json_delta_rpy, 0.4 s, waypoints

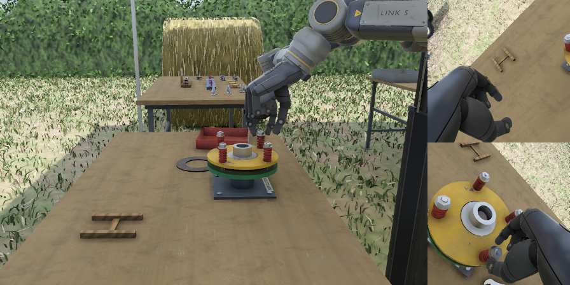R 382 -54 152, -1 -1 -100, 98 21 -1, 14, tips 15 26 124, 15 68 125, 7 43 74, -10 40 65, -21 39 59. L 427 267 242, 0 0 -100, -99 17 0, 17, tips 15 -24 124, 15 -70 125, 6 -43 74, -10 -40 66, -21 -39 60. Base. Camera 552 992 424, -3 -96 -28, -100 3 -1

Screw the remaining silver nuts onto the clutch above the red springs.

{"right": {"position": {"x": -0.3, "y": -2.9, "z": -0.5}, "rotation": {"roll": 0.2, "pitch": -0.2, "yaw": 42.2}, "thumb": {"thumb_x": 0.0, "thumb_y": -0.4, "thumb_z": 0.5}, "index": {"index_x": -0.5, "index_y": 0.0, "index_z": 0.3}, "middle": {"middle_x": -0.1, "middle_y": 0.2, "middle_z": 0.2}, "ring": {"ring_x": 0.0, "ring_y": 0.1, "ring_z": 1.2}, "little": {"little_x": 0.1, "little_y": 0.3, "little_z": 0.1}}, "left": {"position": {"x": -0.4, "y": -1.2, "z": 0.5}, "rotation": {"roll": 0.1, "pitch": 0.0, "yaw": 0.0}, "grip": 0.17, "thumb": {"thumb_x": -0.1, "thumb_y": -0.7, "thumb_z": 0.0}, "index": {"index_x": -0.2, "index_y": 0.3, "index_z": 0.0}, "middle": {"middle_x": -0.1, "middle_y": -0.2, "middle_z": -0.3}, "ring": {"ring_x": -0.1, "ring_y": 0.1, "ring_z": -0.1}, "little": {"little_x": 0.3, "little_y": 0.0, "little_z": 0.1}}, "base": {"forward": 0.0, "left": 0.1, "turn_left": 0.0}}
